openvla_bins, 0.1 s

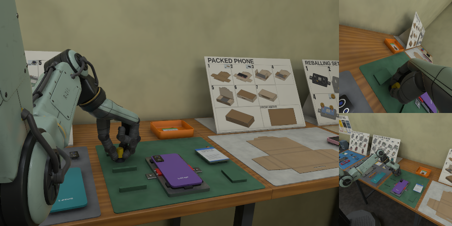R -136 106 733, 0 96 26, 76 -17 63, 6, tips 19 45 148, 31 69 149, 8 71 149, -13 52 67. Camera 328, 5 -96 -27

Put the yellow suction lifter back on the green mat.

128 128 128 128 128 128 0 126 118 131 130 134 130 128 132 130 128 128 128
